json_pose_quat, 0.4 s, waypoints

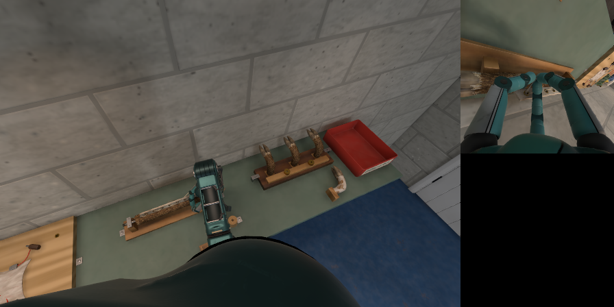R 358 242 97, -29 45 -84, -54 65 53, 3, tips 0 -12 153, 7 4 153, -8 5 153. Base. Head 17 54. Camera 100 22 860, 56 17 -81, 30 -96 0
{"arm": {"position": [0.358, 0.242, 0.097], "rotation": [0.065, 0.315, -0.907, -0.271], "gripper": 0.003, "thumb": [0.000, -0.012, 0.153], "index": [0.007, 0.004, 0.153], "middle": [-0.008, 0.005, 0.153]}, "base": [0.000, 0.000, 0.000], "head": [0.300, 0.940]}

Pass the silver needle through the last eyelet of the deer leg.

{"arm": {"position": [0.368, 0.251, 0.096], "rotation": [0.064, 0.315, -0.907, -0.271], "gripper": 0.000, "thumb": [0.000, -0.006, 0.150], "index": [0.004, 0.002, 0.151], "middle": [-0.006, 0.004, 0.152]}}
